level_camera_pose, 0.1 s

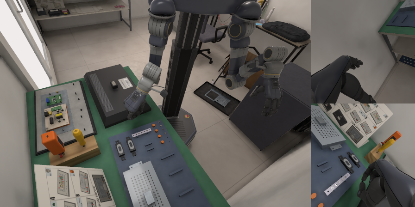R -52 632 457, 0 100 0, -70 0 -71, 0, tips 18 35 106, 19 54 108, 7 45 63, -10 43 56, -22 42 51. L 540 547 500, 0 100 0, -9 0 100, 96, tips 15 12 123, 21 -106 124, 4 -106 125, -13 -107 122, -28 -104 102. Base. Camera 749, 5 75 66, 100 -7 0
R487658364500600500430500429000t500500500i500500500m500500500r500500500l500500500 L635637375500600500491500600096t500500500i500500500m500500500r500500500l500500500 B500500500

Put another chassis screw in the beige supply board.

R474655368500600500420500441000t500505498i501495497r500501500
